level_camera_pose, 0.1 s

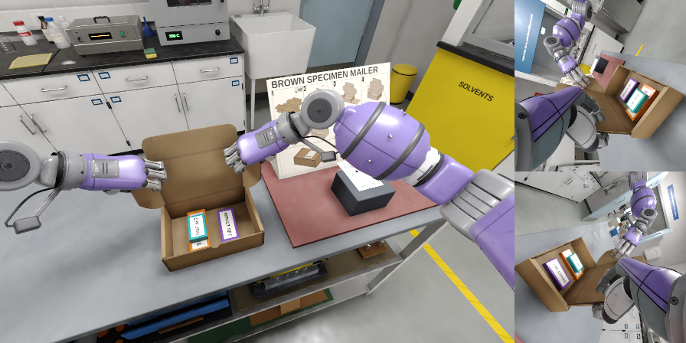R -21 387 396, -26 87 42, -91 -7 -41, 23, tips 14 30 122, 21 66 124, 4 71 124, -12 80 121. L -247 387 326, -3 87 49, -98 7 -19, 24, tips 15 -30 122, 21 -66 124, 4 -71 124, -12 -81 122. Base. Head -17 46. Camera 560, 0 72 70, 100 0 0
R495597349474587542409493459023t500500500i500500500m500500500r500500500 L438597331497587549402507481024t500500500i500500500m500500500r500500500 B500500500 E500500

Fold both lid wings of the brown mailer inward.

R494597347480587545404493473011t502509498i500496499m500496499r500498500 L440597331490587548406507467012t502491498i500504500m500504500r500502500
